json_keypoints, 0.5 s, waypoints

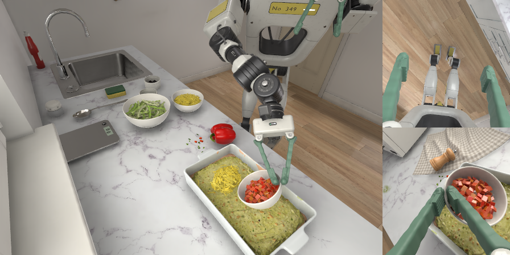R 977 -99 165, 84 16 -52, -1 -96 -30, 2. L 432 40 370, 0 0 -100, 0 -100 0, 124. Camera 1353 -251 612, -76 -14 -64, -19 98 1
{"right": {"points": [876.3, -117.4, 227.6, 977.0, -87.9, 168.2, 976.9, -109.3, 161.6]}, "left": {"points": [432.0, 40.5, 490.1, 432.2, -31.6, 370.1, 432.0, 112.4, 370.1]}}

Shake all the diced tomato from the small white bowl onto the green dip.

{"right": {"points": [878.0, -102.3, 225.2, 980.5, -70.4, 170.6, 980.4, -89.5, 163.1]}, "left": {"points": [431.5, 40.4, 490.2, 431.7, -31.6, 370.2, 431.5, 112.4, 370.2]}}
